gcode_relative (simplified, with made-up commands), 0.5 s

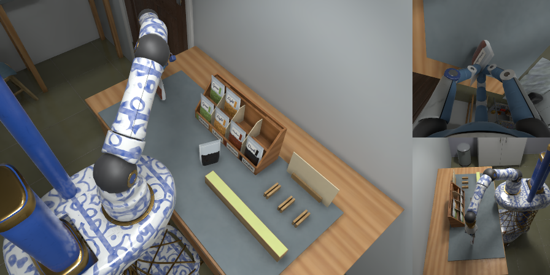R 478 409 194, 0 0 -100, -98 21 0, 0, tips 0 -9 146, 5 4 146, -6 4 146. Base. Camera -55 -486 1078, 41 45 -79, 74 -67 0

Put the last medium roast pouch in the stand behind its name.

G91 G1 X8.2 Y-80.1 Z37.9 A-0.6 B0.2 C-33.5 S0.0
